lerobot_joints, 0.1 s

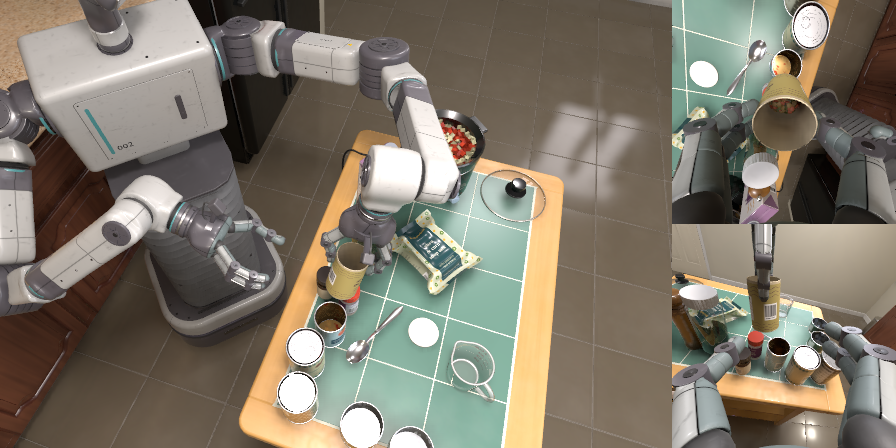R joints 62 23 -45 117 -143 62 -82, 569 98 254, 67 66 -33, 74 -62 27, 88, tips 0 -53 145, 12 52 147, -12 52 147. L joints 110 43 -86 68 -76 100 -97, 637 235 245, -2 -20 -98, -57 -80 18, 54, tips 0 37 145, 12 -34 146, -12 -33 147. Torso joints 217. Camera 978 16 999, -47 26 -84, 46 89 1
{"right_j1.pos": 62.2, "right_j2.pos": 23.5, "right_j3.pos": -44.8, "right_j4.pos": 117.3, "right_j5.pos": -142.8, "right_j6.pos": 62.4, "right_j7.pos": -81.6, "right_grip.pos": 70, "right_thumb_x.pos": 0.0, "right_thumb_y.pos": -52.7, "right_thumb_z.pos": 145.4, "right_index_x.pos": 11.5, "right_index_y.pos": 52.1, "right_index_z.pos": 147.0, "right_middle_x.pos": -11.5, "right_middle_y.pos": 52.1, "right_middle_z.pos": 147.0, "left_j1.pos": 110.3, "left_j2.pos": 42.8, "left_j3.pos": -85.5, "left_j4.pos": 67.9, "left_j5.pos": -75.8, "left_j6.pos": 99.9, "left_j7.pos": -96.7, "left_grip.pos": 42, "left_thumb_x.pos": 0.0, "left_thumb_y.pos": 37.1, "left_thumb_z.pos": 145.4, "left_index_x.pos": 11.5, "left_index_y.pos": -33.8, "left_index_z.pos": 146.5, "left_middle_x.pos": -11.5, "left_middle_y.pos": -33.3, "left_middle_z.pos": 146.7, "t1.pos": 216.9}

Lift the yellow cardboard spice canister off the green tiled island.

{"right_j1.pos": 62.0, "right_j2.pos": 21.8, "right_j3.pos": -46.3, "right_j4.pos": 115.5, "right_j5.pos": -146.8, "right_j6.pos": 59.4, "right_j7.pos": -82.0, "right_grip.pos": 70, "right_thumb_x.pos": 0.0, "right_thumb_y.pos": -53.1, "right_thumb_z.pos": 145.5, "right_index_x.pos": 11.5, "right_index_y.pos": 52.5, "right_index_z.pos": 146.9, "right_middle_x.pos": -11.5, "right_middle_y.pos": 52.5, "right_middle_z.pos": 146.9, "left_j1.pos": 108.1, "left_j2.pos": 42.9, "left_j3.pos": -83.2, "left_j4.pos": 67.4, "left_j5.pos": -71.5, "left_j6.pos": 96.6, "left_j7.pos": -90.5, "left_grip.pos": 31, "left_thumb_x.pos": 0.0, "left_thumb_y.pos": 16.3, "left_thumb_z.pos": 141.2, "left_index_x.pos": 11.5, "left_index_y.pos": -17.3, "left_index_z.pos": 143.3, "left_middle_x.pos": -11.5, "left_middle_y.pos": -16.8, "left_middle_z.pos": 143.5, "t1.pos": 216.2}
